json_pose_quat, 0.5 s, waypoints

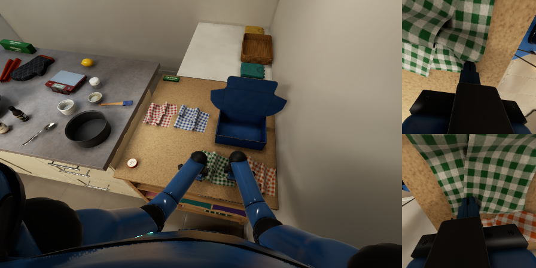R 457 -110 14, -1 0 -100, 100 -9 -1, 4. L 439 59 13, 0 0 -100, -100 9 0, 1. Base. Head 7 56. Camera 99 9 944, 55 7 -83, 12 -99 0
{"right": {"position": [0.457, -0.110, 0.014], "rotation": [0.004, -0.738, -0.675, 0.002], "gripper": 0.004}, "left": {"position": [0.439, 0.059, 0.013], "rotation": [0.002, -0.674, 0.739, -0.002], "gripper": 0.001}, "base": [0.000, 0.000, 0.000], "head": [0.120, 0.979]}

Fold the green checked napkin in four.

{"right": {"position": [0.478, -0.112, 0.013], "rotation": [0.004, -0.737, -0.675, 0.002], "gripper": 0.007}, "left": {"position": [0.439, 0.059, 0.010], "rotation": [0.001, -0.674, 0.738, -0.001]}}
